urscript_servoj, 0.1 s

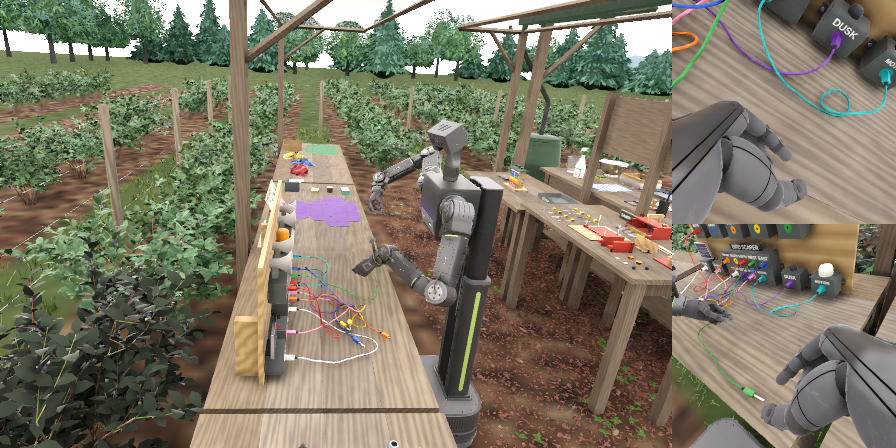R joints 50 115 -79 115 -25 56 147, 275 -372 1021, -36 66 -66, 93 34 -18, 11, tips 13 22 104, 13 56 105, 6 36 63, -8 34 56, -18 33 50. L joints 10 29 -50 123 9 -61 125, 411 -17 879, 17 -87 -46, -75 -42 51, 11, tips 13 -22 104, 13 -56 105, 6 -36 62, -9 -33 55, -18 -33 50. Torso joints 760. Base. Camera 650 1736 1739, -7 -93 -35, -100 6 5
servoj([0.8720, 1.9995, -1.3776, 2.0021, -0.4392, 0.9834, 2.5692]) # right
rq_move(219) # right
set_thumb([0.013, 0.022, 0.104]) # right
set_index([0.013, 0.056, 0.105]) # right
set_middle([0.006, 0.036, 0.063]) # right
set_ring([-0.008, 0.034, 0.056]) # right
set_little([-0.018, 0.033, 0.050]) # right
servoj([0.1794, 0.5043, -0.8698, 2.1539, 0.1591, -1.0708, 2.1759]) # left
rq_move(219) # left
set_thumb([0.013, -0.022, 0.104]) # left
set_index([0.013, -0.056, 0.105]) # left
set_middle([0.006, -0.036, 0.062]) # left
set_ring([-0.009, -0.033, 0.055]) # left
set_little([-0.018, -0.033, 0.050]) # left
set_torso([0.760])
set_base([0.000, 0.000, 0.0000])

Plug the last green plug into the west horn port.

set_index([0.013, 0.057, 0.105]) # right
set_little([-0.017, 0.033, 0.050]) # right
servoj([0.1740, 0.3929, -1.0945, 2.1386, -0.1514, -1.1057, 2.0462]) # left
set_index([0.012, -0.056, 0.105]) # left
set_little([-0.017, -0.033, 0.050]) # left
set_base([0.000, 0.000, -0.0001])
